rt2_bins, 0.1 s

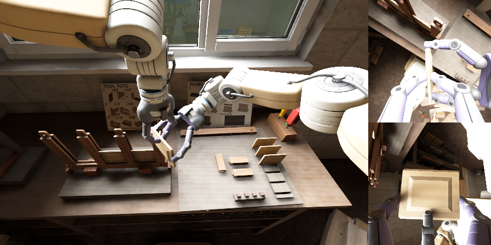R 376 60 399, -55 71 -44, -80 -60 3, 107, tips 0 -62 146, 0 62 147. L 376 65 430, 2 1 -100, 60 -80 0, 1, tips 0 8 145, 0 -10 146. Base. Head 0 46. Camera 98 0 781, 69 0 -72, 0 -100 0

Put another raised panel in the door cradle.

0 128 128 135 128 128 128 69 128 128 128 128 128 128 128 128 136 128 128 128 255 128 128 128 128 128 128 128 128 128 128 128
